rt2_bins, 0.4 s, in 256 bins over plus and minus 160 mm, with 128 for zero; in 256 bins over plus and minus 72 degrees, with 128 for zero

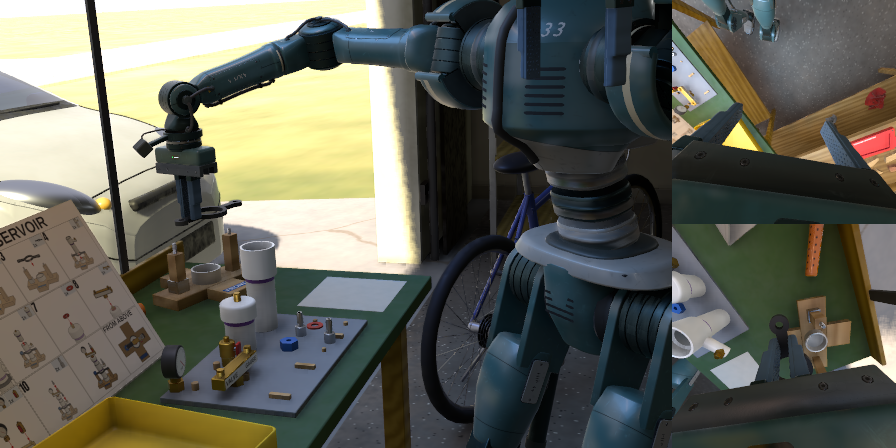R 448 -529 195, 1 1 -100, 45 -90 -1, 13. L 300 292 483, 0 0 -100, 0 100 0, 110. Base. Camera 932 961 579, -45 -85 -26, -88 48 -6

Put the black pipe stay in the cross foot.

0 124 72 107 129 128 124 255 128 128 128 128 128 128 0 128 128 128
